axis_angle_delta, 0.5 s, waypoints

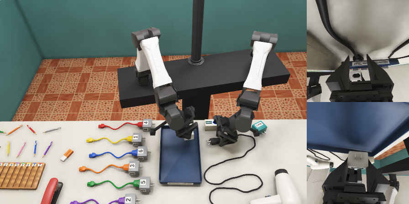R 424 -153 63, 5 64 -77, -100 8 0, 50. L 453 -12 13, -3 -68 -73, 100 -5 0, 50. Camera 1106 -318 1028, -68 4 -73, 14 99 -8

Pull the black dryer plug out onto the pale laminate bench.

right position: -0.2 -0.1 -0.8; rotation: 0.15 -0.96 0.23 0.5; gripper: 4.0
left position: -0.5 1.0 4.6; rotation: 0.50 0.70 -0.51 1.3
